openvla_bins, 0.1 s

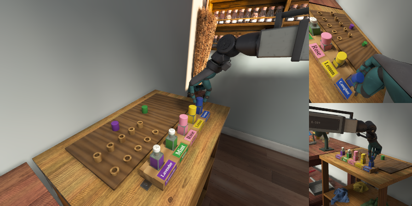R 196 -15 616, 17 91 39, -93 1 37, 23, tips 15 28 122, 24 67 123, 6 66 123, -8 30 72, -16 31 63. Camera 367, -2 -89 -46

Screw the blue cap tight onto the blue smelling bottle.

129 129 129 130 169 148 23 128 128 128 128 128 128 128 128 128 128 128 127 127 128 127
